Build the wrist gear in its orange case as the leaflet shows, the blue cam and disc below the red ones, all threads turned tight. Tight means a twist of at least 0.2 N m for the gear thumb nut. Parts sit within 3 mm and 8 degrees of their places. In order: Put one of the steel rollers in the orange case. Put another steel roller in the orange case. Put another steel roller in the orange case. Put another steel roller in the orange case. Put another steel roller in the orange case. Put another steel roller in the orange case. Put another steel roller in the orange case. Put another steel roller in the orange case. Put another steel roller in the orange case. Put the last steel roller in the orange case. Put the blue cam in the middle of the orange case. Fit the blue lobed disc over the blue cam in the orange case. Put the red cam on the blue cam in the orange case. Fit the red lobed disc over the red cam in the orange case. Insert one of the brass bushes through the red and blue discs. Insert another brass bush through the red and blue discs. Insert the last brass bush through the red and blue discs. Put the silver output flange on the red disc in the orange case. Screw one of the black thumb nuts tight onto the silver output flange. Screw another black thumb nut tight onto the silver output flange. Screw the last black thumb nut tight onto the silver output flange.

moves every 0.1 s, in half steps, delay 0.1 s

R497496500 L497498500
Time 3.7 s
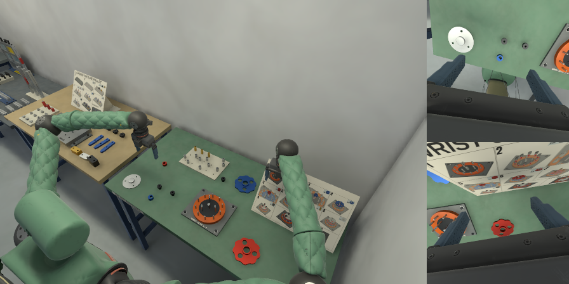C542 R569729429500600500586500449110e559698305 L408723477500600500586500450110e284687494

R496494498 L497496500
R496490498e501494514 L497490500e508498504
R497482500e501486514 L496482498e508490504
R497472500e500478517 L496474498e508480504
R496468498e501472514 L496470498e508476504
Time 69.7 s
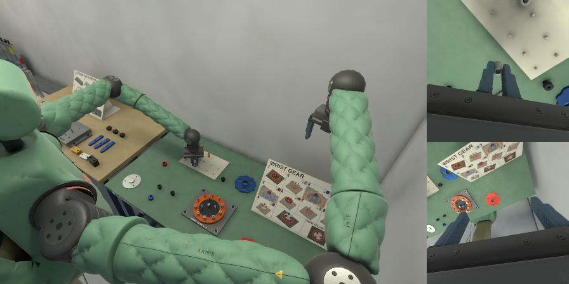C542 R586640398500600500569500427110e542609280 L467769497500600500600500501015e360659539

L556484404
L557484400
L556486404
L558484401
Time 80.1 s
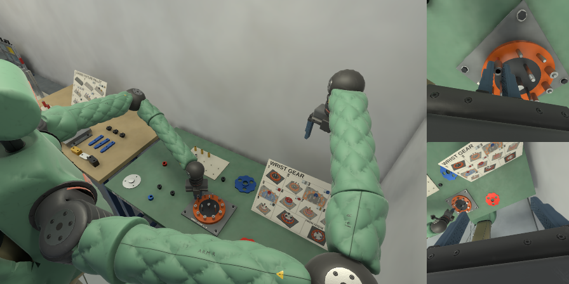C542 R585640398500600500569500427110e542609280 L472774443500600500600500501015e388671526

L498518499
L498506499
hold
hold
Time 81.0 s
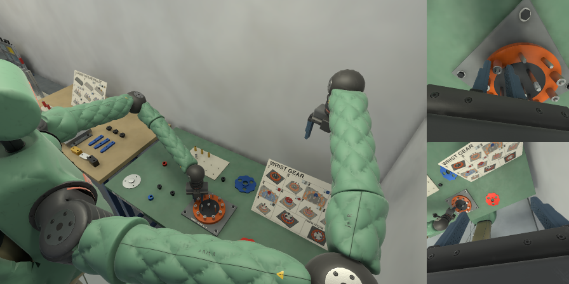C542 R586640398500600500569500427110e542609280 L472778443500600500600500501026e389674524

L497446533
L490448565
L488462594
L487480606
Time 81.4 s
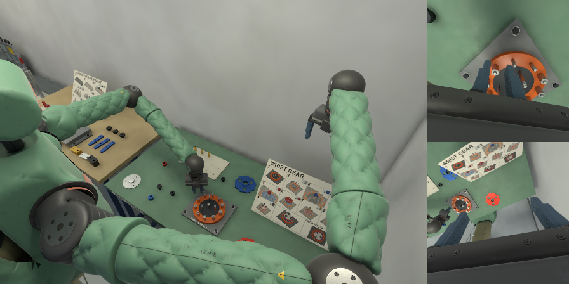C542 R586640398500600500569500427110e542609281 L471768453500600500600500501026e384667529

L487492611e449472527
L489494610
L489494610
L487494611
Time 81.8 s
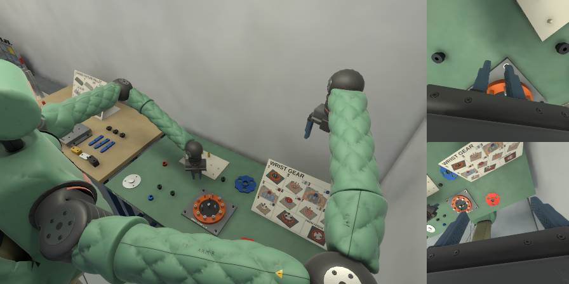C542 R585640398500600500569500427110e542609280 L469767476500600500600500501026e372661535

L487494611
L486494613
L485494612
L485494612e474488508
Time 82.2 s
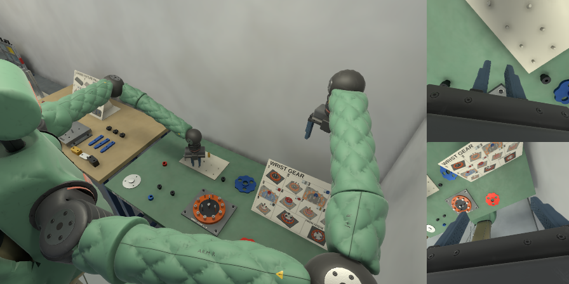C542 R586640398500600500569500427110e542609280 L467766499500600500600500501026e360657539

L487496611
L488498607
L489508603
L490520595
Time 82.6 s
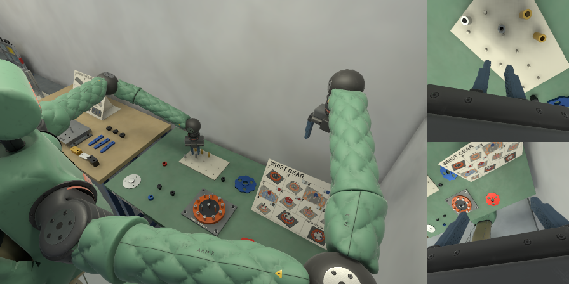C542 R586640398500600500569500427110e542609280 L465766522500600500600500501026e353655541

L492530560
L495532524
L496520502
hold
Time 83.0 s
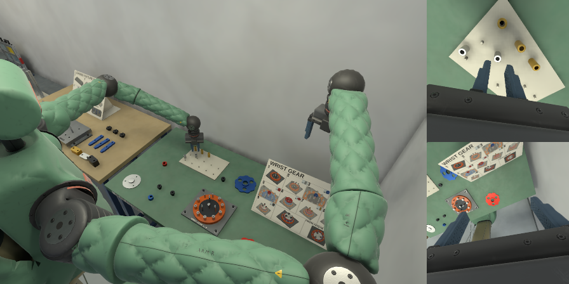C542 R586640398500600500569500427110e542609280 L464773533500600500600500501026e351658540

hold
hold
L497498500
L497518500
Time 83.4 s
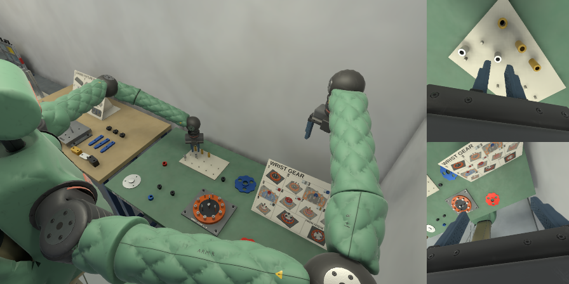C542 R586640398500600500569500427110e542609280 L464773533500600500600500501026e351658540

L497550500
L496562499e531538486
L497546500e527530488
L499520502e522518491
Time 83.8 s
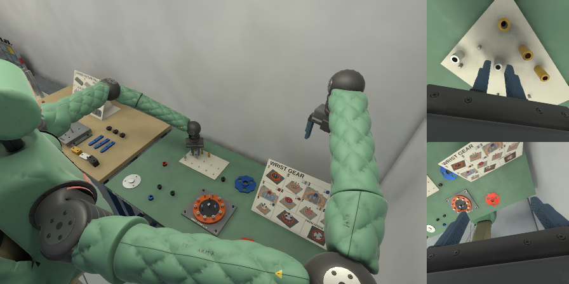C542 R586640398500600500569500427110e542609280 L464782533500600500600500501026e353662539

Le515514494
L496498499
hold
L497498500498500499474
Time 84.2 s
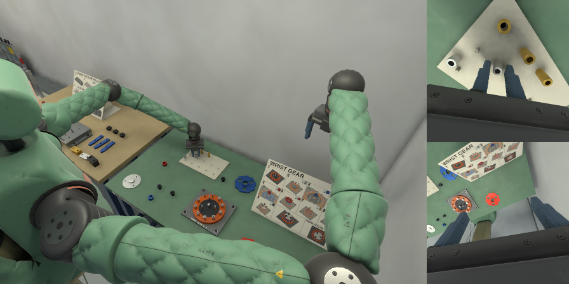C542 R585640398500600500569500427110e542609280 L464784533500600500600500501026e354664539

hold
hold
hold
hold
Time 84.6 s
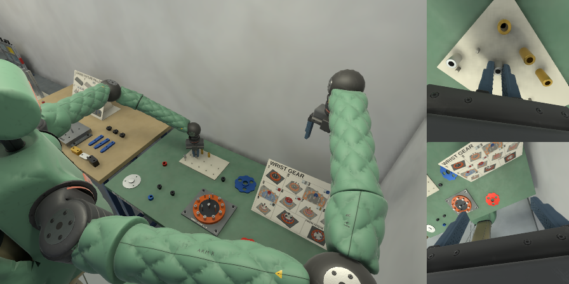C542 R586640398500600500569500427110e542609280 L464784533500600500600500501015e354664539

hold
L498480499
L498460496
L505438476
L512432451502500501500
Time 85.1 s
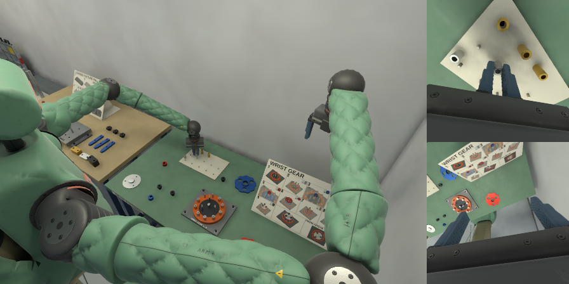C542 R586640398500600500569500427110e542609280 L464779532500600500600500501015e353662539

L523442421e538482496
L528464401e552490492
L533478394
L534482393
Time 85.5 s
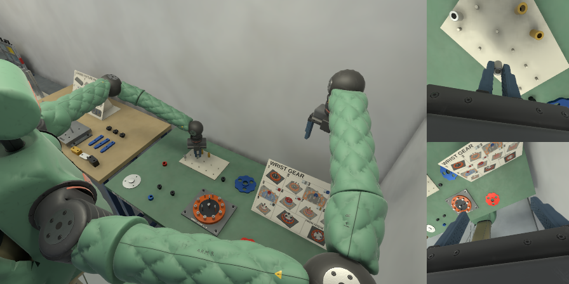C542 R585640398500600500569500427110e541609280 L470769515500600501600500501015e357657540

L532482393
L532482393
L529482394
L531480390e576510473
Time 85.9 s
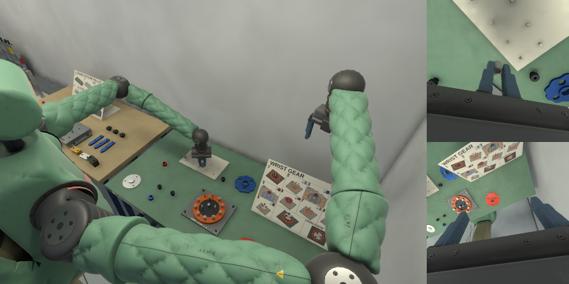C542 R586640398500600500569500427110e542609280 L477766493500600500600500501015e368658537

L532482393e575508472
L533482392e578512467
L533484392e579518463
L533486394e579516460
